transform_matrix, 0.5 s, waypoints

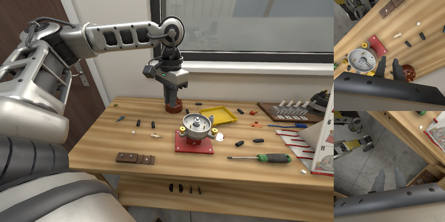R 330 -300 187, 0 0 -100, 98 -21 0, 26. L 400 229 178, 0 -1 -100, 33 94 0, 20. Base. Head 34 38. Camera 112 48 403, 65 44 -61, 56 -83 0
right matrix: 0.208 0.978 0.000 0.330 0.978 -0.208 -0.002 -0.300 -0.002 0.001 -1.000 0.187; gripper: 0.026
left matrix: -0.943 0.332 0.002 0.400 0.332 0.943 -0.006 0.229 -0.004 -0.005 -1.000 0.178; gripper: 0.020
base: 0.000 0.000 0.000
head: 0.592 0.662

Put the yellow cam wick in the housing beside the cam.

left matrix: -0.967 -0.254 0.000 0.402 -0.254 0.967 -0.004 0.353 0.001 -0.003 -1.000 0.141
